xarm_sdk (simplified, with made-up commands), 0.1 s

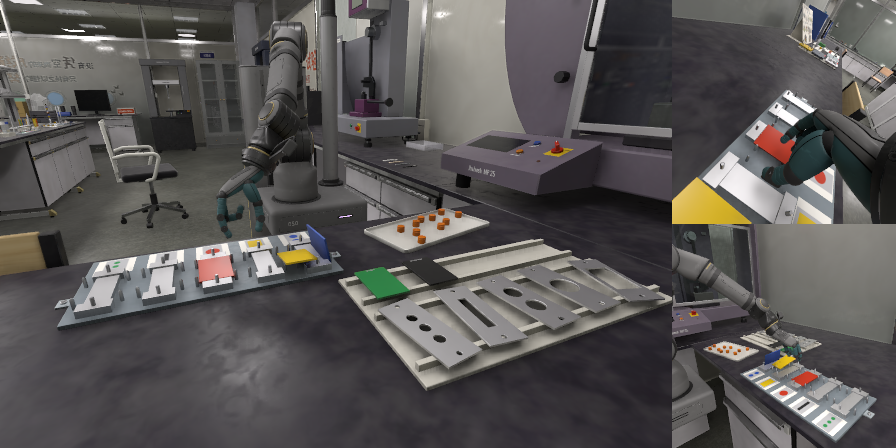R 447 -203 888, 32 5 -95, 3 -100 -5, 26, tips 12 12 105, 12 66 106, 5 36 62. Base. Camera 1055 -261 1112, -87 34 -35, 37 93 -1
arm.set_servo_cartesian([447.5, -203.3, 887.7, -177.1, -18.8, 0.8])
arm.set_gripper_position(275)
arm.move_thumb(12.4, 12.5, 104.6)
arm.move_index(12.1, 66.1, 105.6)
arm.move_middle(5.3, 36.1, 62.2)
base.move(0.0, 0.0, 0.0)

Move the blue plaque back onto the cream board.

arm.set_servo_cartesian([449.4, -136.7, 887.5, -172.7, -16.4, 1.5])
arm.set_gripper_position(163)
arm.move_thumb(12.4, 20.5, 104.6)
arm.move_index(12.1, 60.1, 105.6)
arm.move_middle(5.3, 36.3, 61.7)
base.move(0.0, -0.2, 0.0)
